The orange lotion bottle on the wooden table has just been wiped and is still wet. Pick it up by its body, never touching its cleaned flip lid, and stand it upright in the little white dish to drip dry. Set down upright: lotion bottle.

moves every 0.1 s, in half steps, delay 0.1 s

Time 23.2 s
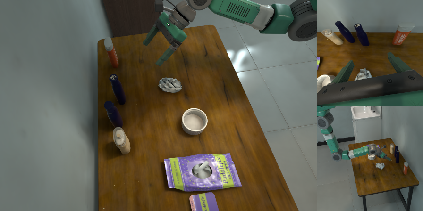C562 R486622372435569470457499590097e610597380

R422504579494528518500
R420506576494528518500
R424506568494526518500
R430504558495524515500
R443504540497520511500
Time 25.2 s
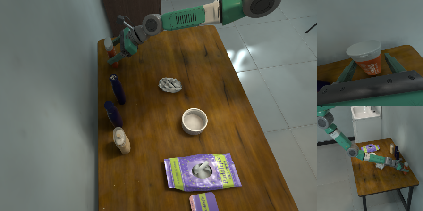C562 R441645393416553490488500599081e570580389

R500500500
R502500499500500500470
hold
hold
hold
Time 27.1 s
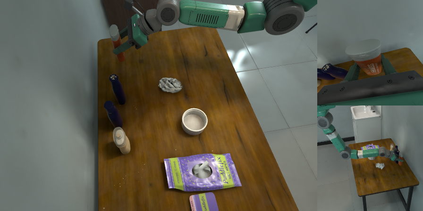C562 R456622380416553490488500599054e592592381

R555494445
R530498465
R515498479e516504488
R515500482e514502484
R517500482e516502483
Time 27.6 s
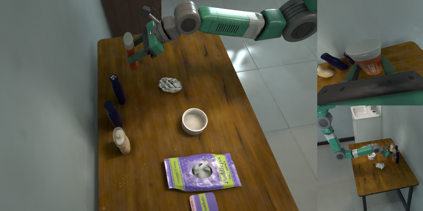C562 R468620369416553490488500599054e604596378

R517500485e517502485
R517500485e515502486
R516498483e515502486
R515498486e515502486
R517498485e515502486
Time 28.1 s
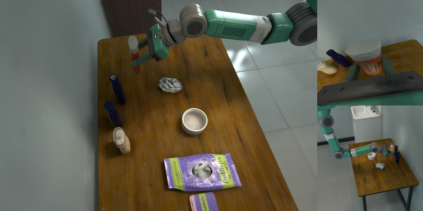C562 R472620364416553489488500599054e608596373

R516498483e516502483
R519500481e519500481
R519502481e519500481
R522502482e520500483
R520500483
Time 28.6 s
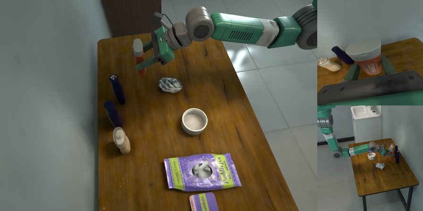C562 R476620360416553489488500599054e612596370

R519500481
R521500480
R521500480
R539502464e539480410
R561504443e557460368
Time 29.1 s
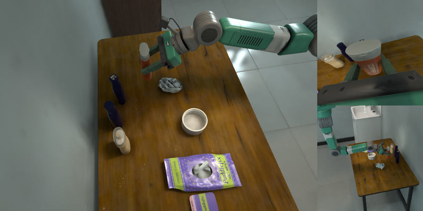C562 R482620356416553489488500599054e617596361

R579508423e572442350
R584512422e573434368
R581512426e574440407
R580512424e577446438
R579514426e574450456
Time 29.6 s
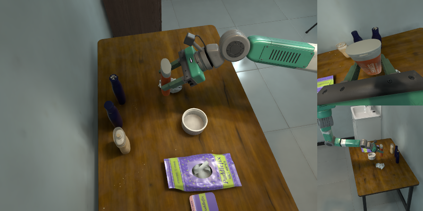C562 R499622339416553489488500599054e634583331

R579518426e571452463
R574518433e564456470
R565518441e552460477
R547518454e537470487
R532520468e522482494
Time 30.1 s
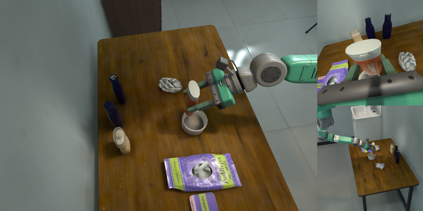C562 R520626321416553490488500599054e653570322

R517514482
R506506494
hold
hold
hold
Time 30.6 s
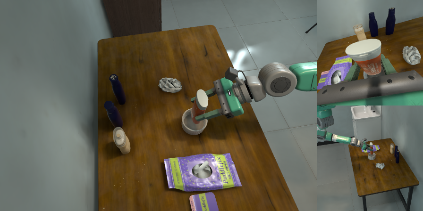C562 R523629318416553490488500599054e654569322

R500516500
R500534500
R499548503
R501550502
R500546500
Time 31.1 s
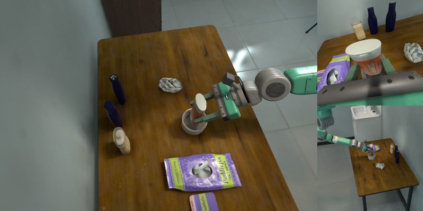C562 R523636318416553490488500599054e653572324

R501538497
R500526500
R500516500
R500508500
hold
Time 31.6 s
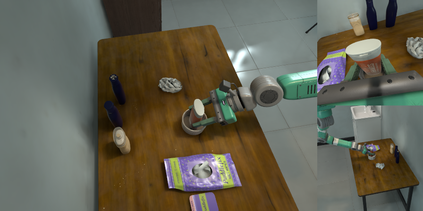C562 R523643318416553490488500599054e651575327

hold
R500500500
hold
hold
hold
R500500500500500500527
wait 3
